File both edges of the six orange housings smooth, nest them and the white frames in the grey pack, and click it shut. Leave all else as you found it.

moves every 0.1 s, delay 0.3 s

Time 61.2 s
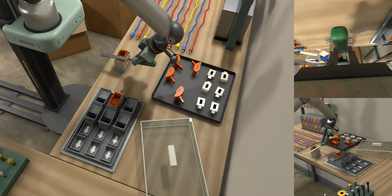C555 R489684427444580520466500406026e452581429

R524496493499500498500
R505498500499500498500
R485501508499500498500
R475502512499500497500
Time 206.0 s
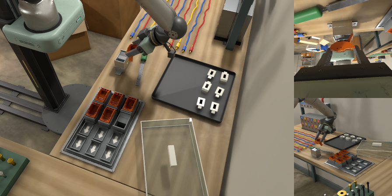C555 R485674433431568526465500406061e457580440

R479501509499500500500
R475503510
R482510507
R492517503500501500500
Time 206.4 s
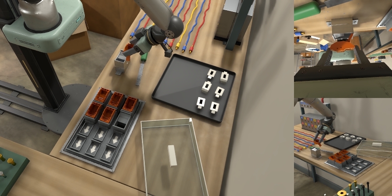C555 R481674435431568526465500406061e456578440

R497518501
R499515500
R500510499
R500506499
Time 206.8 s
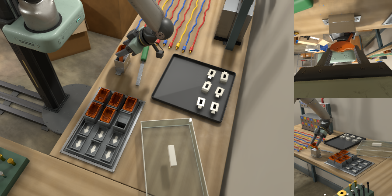C555 R475680437431568526465500406061e454575441

R498502500
R497500501501500502500
R499501500502500505500
R501503499503500508500
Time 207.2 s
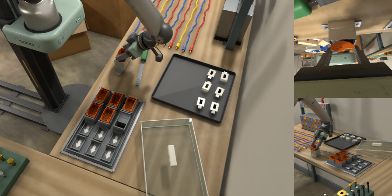C555 R474683437431568526465500406061e455578440

R501503499503500508500
R501503500502500506500
R501501500
hold
